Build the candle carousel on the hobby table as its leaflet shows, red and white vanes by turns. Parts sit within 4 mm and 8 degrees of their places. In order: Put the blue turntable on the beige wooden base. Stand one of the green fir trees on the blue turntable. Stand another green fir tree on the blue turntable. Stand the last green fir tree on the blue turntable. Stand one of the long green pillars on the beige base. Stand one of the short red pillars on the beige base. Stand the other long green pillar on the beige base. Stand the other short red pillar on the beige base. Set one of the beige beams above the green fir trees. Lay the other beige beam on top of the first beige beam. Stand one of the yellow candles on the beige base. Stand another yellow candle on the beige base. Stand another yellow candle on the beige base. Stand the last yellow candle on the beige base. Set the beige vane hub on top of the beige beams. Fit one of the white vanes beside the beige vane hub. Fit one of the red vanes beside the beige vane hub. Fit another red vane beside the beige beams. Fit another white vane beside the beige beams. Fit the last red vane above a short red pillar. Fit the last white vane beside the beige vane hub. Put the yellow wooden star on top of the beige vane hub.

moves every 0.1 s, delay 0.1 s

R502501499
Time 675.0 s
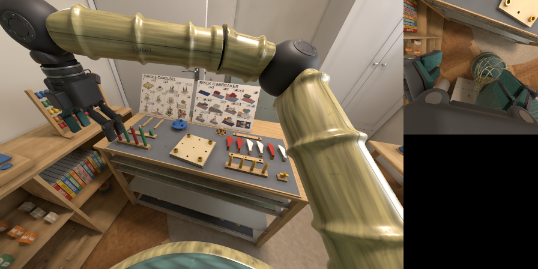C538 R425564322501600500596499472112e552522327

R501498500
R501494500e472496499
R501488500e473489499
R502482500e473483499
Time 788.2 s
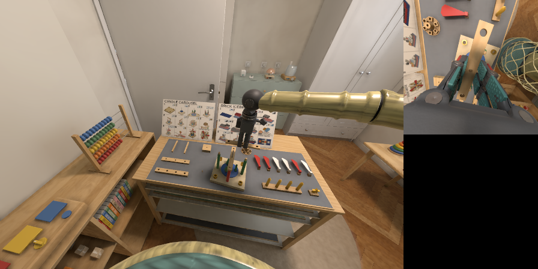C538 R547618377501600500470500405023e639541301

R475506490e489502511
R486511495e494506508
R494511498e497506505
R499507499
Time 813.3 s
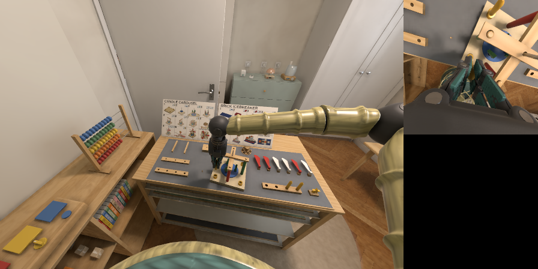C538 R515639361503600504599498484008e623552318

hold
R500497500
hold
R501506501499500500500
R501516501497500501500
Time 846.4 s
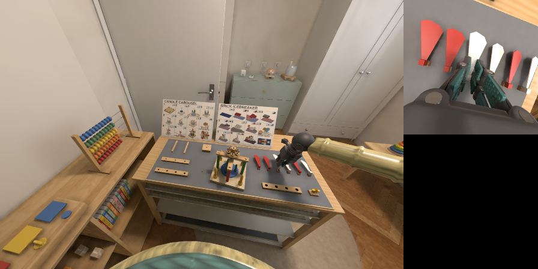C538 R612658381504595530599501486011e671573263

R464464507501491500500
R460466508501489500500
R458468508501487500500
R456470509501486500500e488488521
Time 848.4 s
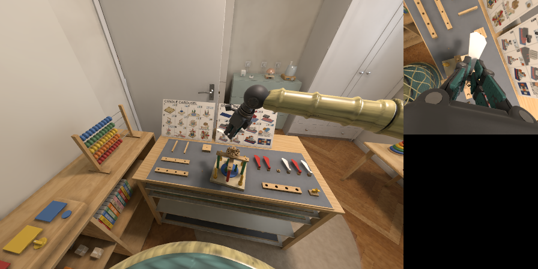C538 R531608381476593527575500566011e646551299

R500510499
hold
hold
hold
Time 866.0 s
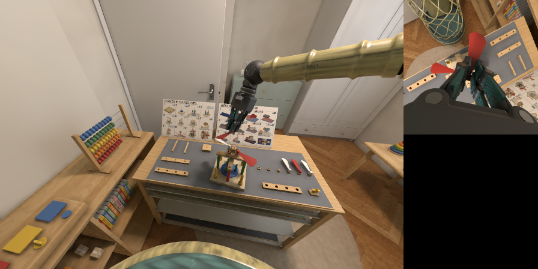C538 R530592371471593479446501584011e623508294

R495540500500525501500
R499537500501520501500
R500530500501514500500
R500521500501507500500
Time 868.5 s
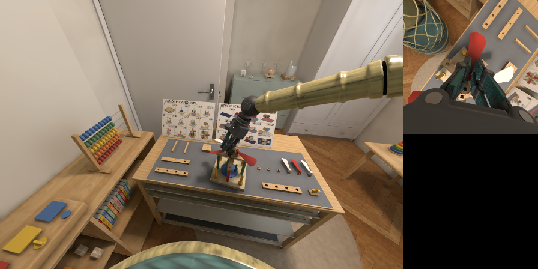C538 R527621371465593493480500598011e621511297

R500500500500500500506
hold
hold
R499494500
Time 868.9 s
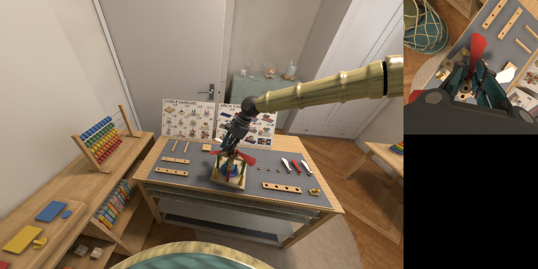C538 R528621371465593493480500598017e621511297

R500485499
R506480500500497500500
R515481500500491500500
R527488501500481500500
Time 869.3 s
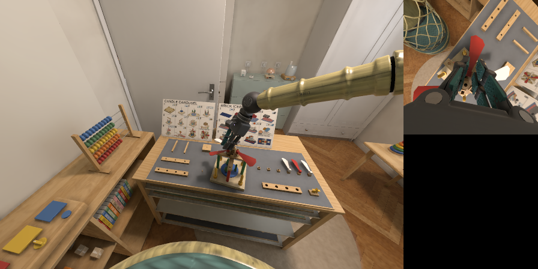C538 R529616371465593492478500598017e623509295

R540498502500470499500
R546506502500462499500
R544511502499458499500
R540513502500457499525
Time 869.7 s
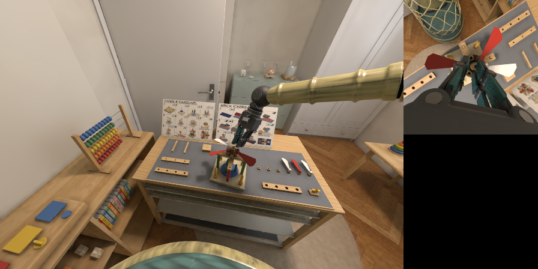C538 R544613371472594480441500581017e631518294

R536513502500457499500
R534512501500456499500
R532512501500456499500
R531512502501456499500
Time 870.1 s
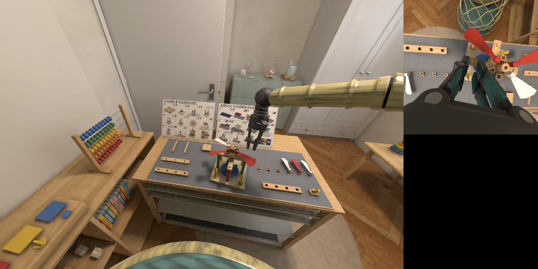C538 R560619372490594467404500529017e634528298

R530512502501456499500
R529512502501456499500
R529511502501457499500
R529510502501457499500
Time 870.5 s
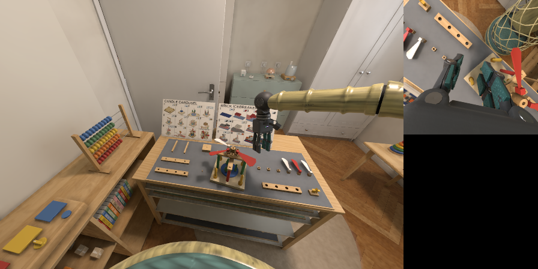C538 R574624373511594468406500465042e636532299

R529510502500456499500
R528511502500456499500
R528511503501457500500
R528510503501457500500
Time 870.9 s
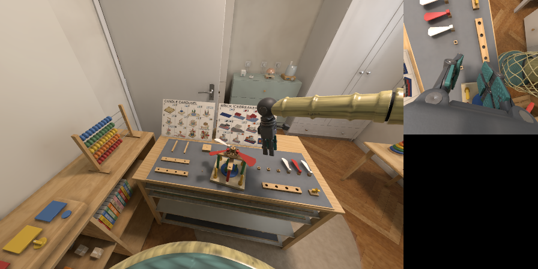C538 R587628374528594482447500415042e641534295

R529510502500457500500
R529511502500457500500e527513472
R529511503500457500500e529516469
R530513503500457500500
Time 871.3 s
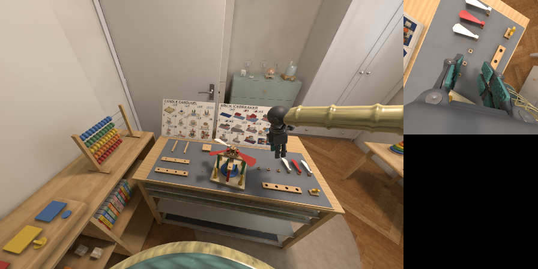C538 R599633375533594503509500400042e652538285

R531515502500457500500
R532516502500457500500
R532518502500458500500
R532522503500460500500
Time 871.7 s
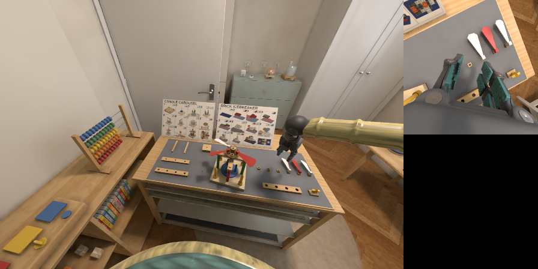C538 R613640377524595521567500426042e663546270

R531527502500463500500e518526472
R526530502500469500500
R518529501500477500500
R510523501500486500500
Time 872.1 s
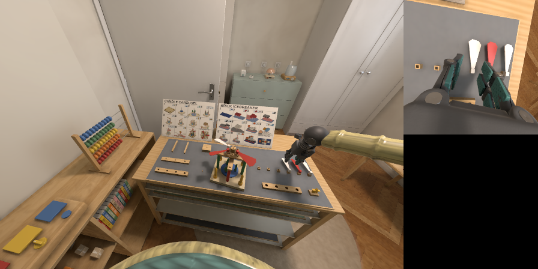C538 R626651378509595530596500471042e671555259

R503516500500494500500
R500510500
hold
hold
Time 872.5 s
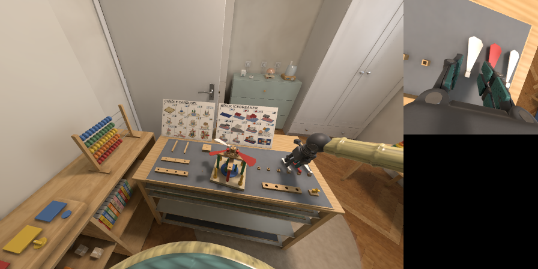C538 R629659378505595531599500484042e672559258

hold
hold
R499503500500500500482
R499507500
R499510500
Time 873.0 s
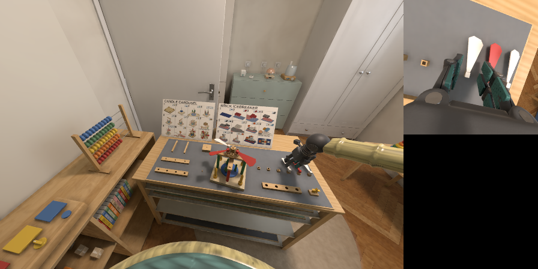C538 R628660378505595531599500484042e672559258

R500510500
R500509500
R499507500
R499505500
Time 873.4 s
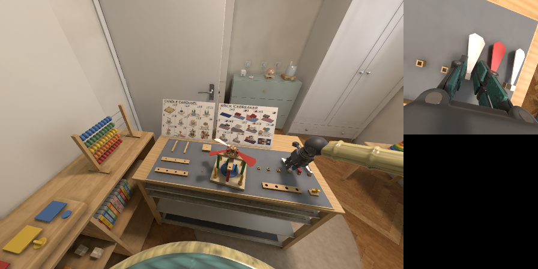C538 R629664378505595531599500484024e671561260

R500503500500500500482
hold
hold
hold
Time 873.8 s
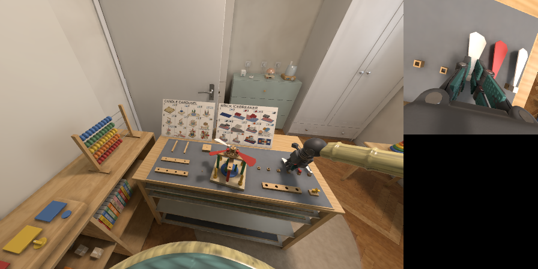C538 R629666378505595531599500484011e671561260

R499498500
R499493500
R498486500500501500500
R494475499500502500500e500493496
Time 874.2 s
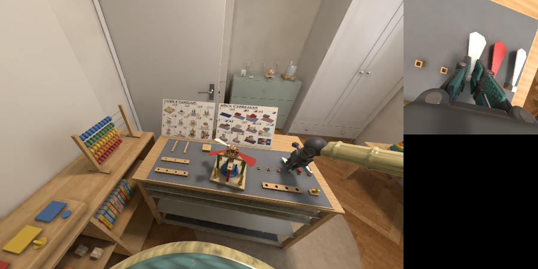C538 R628664378505595531599500484011e671561260

R487467499500504500500e499489497
R476464499500509500500e496485503
R466464499501513499500e492480510
R460467499502516499500
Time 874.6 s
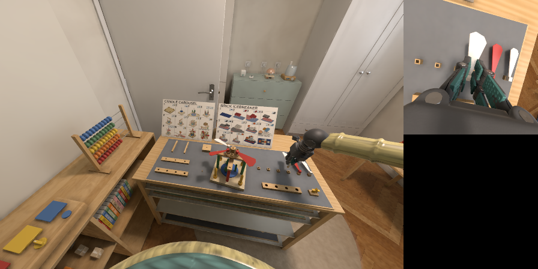C538 R621650378508595531597501474011e671556259

R458470499502518499500
R457472499501520499500
R455473499501522499500
R454474498502523499500e475478533
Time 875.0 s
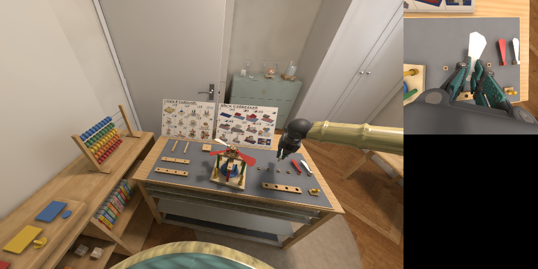C538 R603637377518594530585500448011e664546268

R455475498502523498500
R455475498502524498500
R455475499501524498500
R454475499501523498500
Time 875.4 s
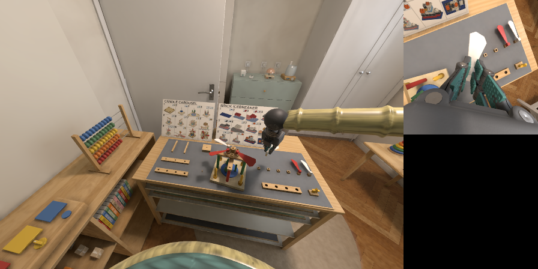C538 R584626376531592524562500422011e652535282

R454475498501522498500
R455476498501520498500e461481530
R455476498500518498500
R458480498500515499500
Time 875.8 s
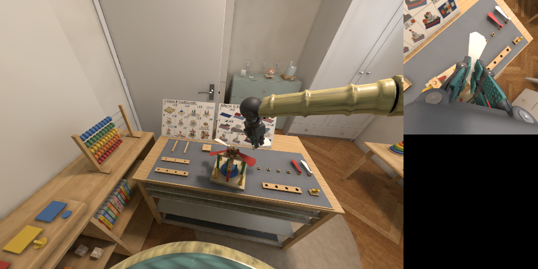C538 R564616375540590515534500406011e635525297

R461484499500512499500
R467491498500508499500
R474498499500505500500
R485504500
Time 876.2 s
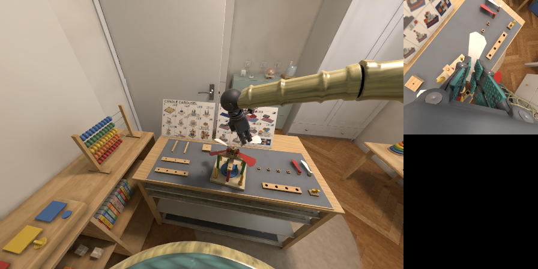C538 R548610374544590508519500402011e619519306

R494507500
R499506500
hold
hold
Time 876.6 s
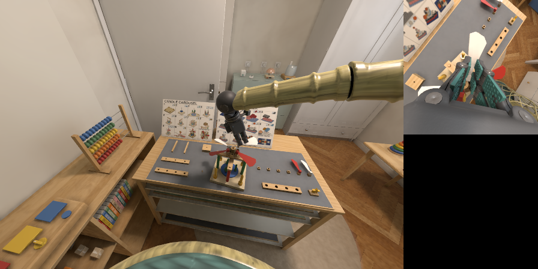C538 R545612374543590507518500402011e616520308

hold
R501502500
R501504501500500501500
R501505501499500501500
R501506501
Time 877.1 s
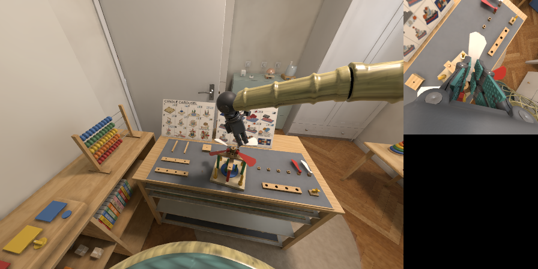C538 R546613375543590507518500402011e617520308

R500508500
R500509500
R500509500
R501509500500499501500
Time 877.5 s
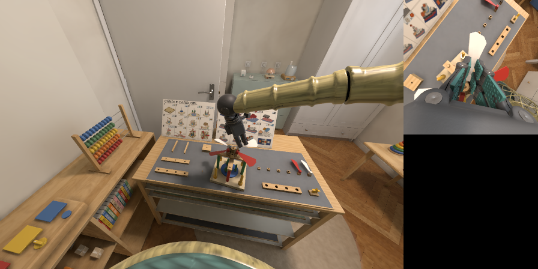C538 R546616375542590507518499402011e617522309

R501510501500498504500
R502510501499497506500
hold
R501501500500499502500
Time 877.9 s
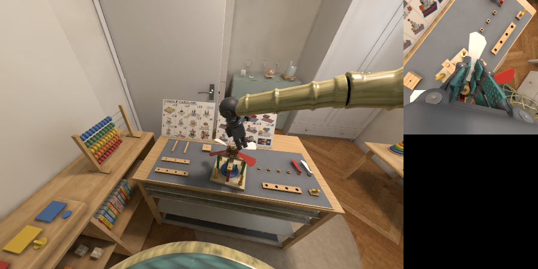C538 R547621375538592507521499402011e620525309

hold
R499500500
hold
hold
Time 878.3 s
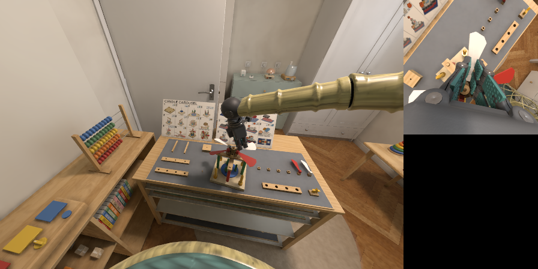C538 R547621375536593507521499402011e621526309

hold
R499501500
Re500504502
hold
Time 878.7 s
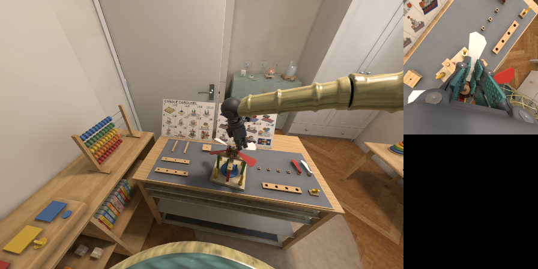C538 R547621375536593507521499402011e621526309

hold
hold
R500500500500500500510
R500500500500500500506
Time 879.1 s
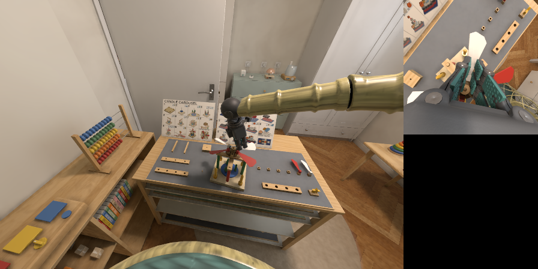C538 R547621375536593507521499402011e621527309

hold
hold
R500494500
R500485500
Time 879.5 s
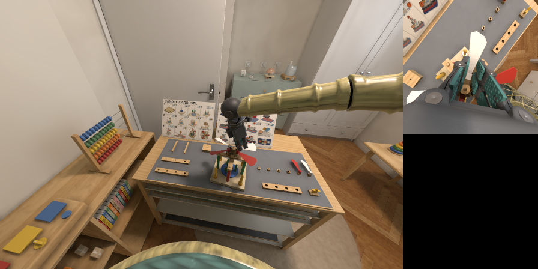C538 R547621375536593507521499402017e621527309

R503475499500499500500
R508468499500497500500
R518471500500495500500
R530483500500492500500
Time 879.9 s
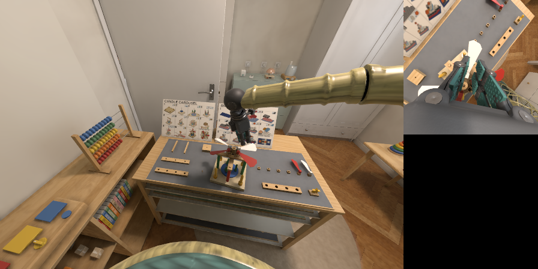C538 R549610375536593509525500403017e623522305

R541497500500489500500
R548509500499487501500e539516473
R550517500499485501525e541522471
R550522500500483500500e540523469
